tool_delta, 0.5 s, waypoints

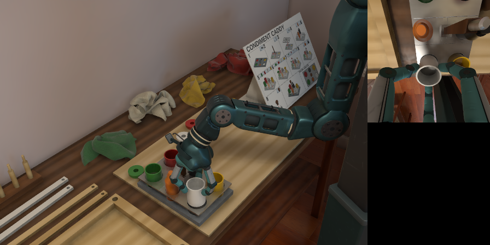R -4 771 770, 0 100 1, 96 0 28, 45, tips 0 -31 152, 27 16 152, -26 15 151. Base. Camera 887, -3 59 81, 100 5 0

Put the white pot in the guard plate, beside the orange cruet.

R500501517500500500485t500520492i475483487m524485487 B500500500
